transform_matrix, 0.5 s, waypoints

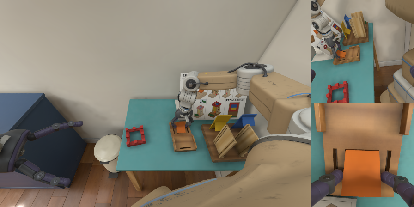R 363 -376 49, -1 1 -100, 44 90 0, 50, tips 0 -34 146, 0 33 147. L 321 83 338, -29 -86 -43, -89 41 -22, 126, tips 0 75 146, 0 -74 147. Base. Camera 88 -41 663, 60 -35 -72, -50 -86 0
right matrix: -0.900 0.437 -0.014 0.363 0.437 0.900 0.008 -0.376 0.016 0.002 -1.000 0.049; gripper: 0.050; thumb: 0.000 -0.034 0.146; index: 0.000 0.033 0.147
left matrix: -0.358 -0.888 -0.289 0.321 -0.317 0.407 -0.857 0.083 0.878 -0.215 -0.428 0.338; gripper: 0.126; thumb: 0.000 0.075 0.146; index: 0.000 -0.074 0.147
base: 0.000 0.000 0.000

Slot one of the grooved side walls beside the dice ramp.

right matrix: -0.899 0.437 -0.014 0.362 0.437 0.899 0.008 -0.376 0.016 0.001 -1.000 0.085; gripper: 0.064; thumb: 0.000 -0.041 0.146; index: 0.000 0.040 0.147
left matrix: -0.360 -0.887 -0.288 0.321 -0.317 0.407 -0.857 0.083 0.878 -0.217 -0.428 0.338
base: 0.001 0.000 0.000
